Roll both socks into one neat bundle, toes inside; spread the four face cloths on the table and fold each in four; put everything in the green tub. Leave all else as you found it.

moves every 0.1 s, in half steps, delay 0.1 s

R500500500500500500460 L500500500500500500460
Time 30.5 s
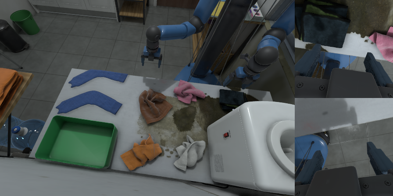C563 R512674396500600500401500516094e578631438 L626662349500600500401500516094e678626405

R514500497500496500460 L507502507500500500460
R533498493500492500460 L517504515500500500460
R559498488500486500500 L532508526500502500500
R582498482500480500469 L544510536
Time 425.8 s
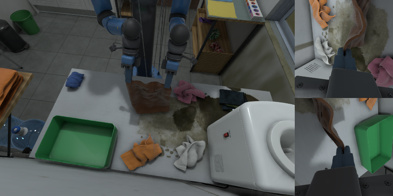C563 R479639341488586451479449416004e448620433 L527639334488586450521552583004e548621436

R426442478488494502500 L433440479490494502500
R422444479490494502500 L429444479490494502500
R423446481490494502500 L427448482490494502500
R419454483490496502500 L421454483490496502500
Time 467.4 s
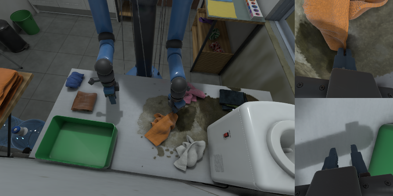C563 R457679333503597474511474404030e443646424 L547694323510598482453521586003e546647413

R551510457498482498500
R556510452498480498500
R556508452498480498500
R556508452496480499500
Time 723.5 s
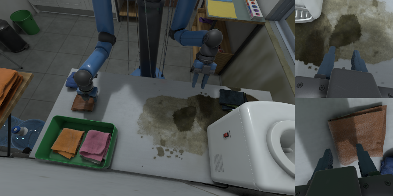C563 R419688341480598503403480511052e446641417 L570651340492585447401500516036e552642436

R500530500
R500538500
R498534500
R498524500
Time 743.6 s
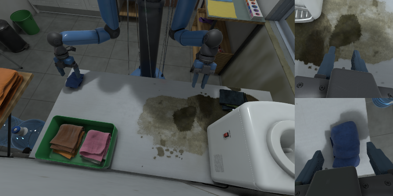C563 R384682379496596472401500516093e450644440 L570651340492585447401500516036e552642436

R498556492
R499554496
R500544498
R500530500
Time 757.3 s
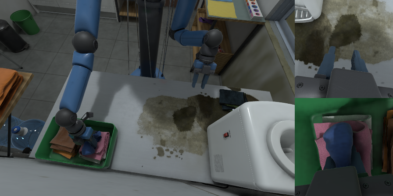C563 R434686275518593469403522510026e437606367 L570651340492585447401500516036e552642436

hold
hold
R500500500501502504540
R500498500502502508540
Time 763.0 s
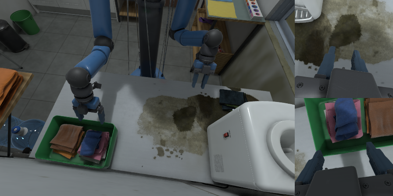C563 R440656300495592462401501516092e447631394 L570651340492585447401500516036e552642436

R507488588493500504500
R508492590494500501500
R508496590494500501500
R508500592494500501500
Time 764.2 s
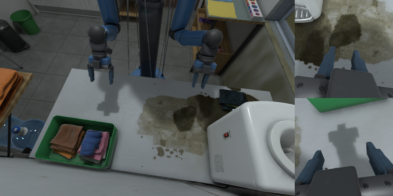C563 R445653349492586450401500516092e450643447 L570651341492585447401500516036e552642436

hold
L500500500500500500540
L500500500500500500540
L500498500500500500540
L500498500500500500540
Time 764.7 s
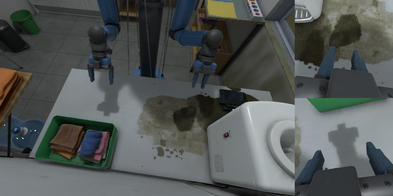C563 R445653349492586450401500516092e450643447 L570651340492585447401500516036e552642436

L500500500500500500540
L500500500500500500538
hold
hold
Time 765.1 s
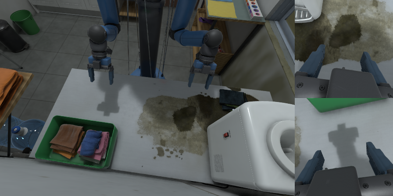C563 R445653349492586450401500516092e450643447 L570651340492585448401500516084e552642436

hold
hold
hold
hold
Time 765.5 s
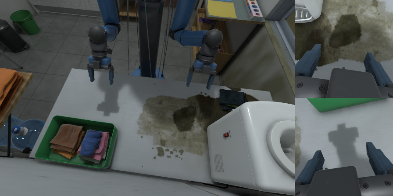C563 R445653349492586450401500516092e450643447 L570651340492585447401500516093e552642436

hold
hold
hold
hold
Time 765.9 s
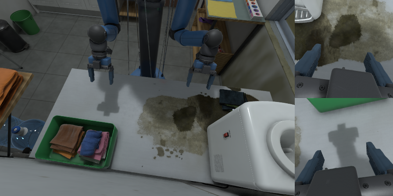C563 R445653349492586450401500516092e450643447 L570651340492585447401500516093e552642436

hold
hold
hold
hold
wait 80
done
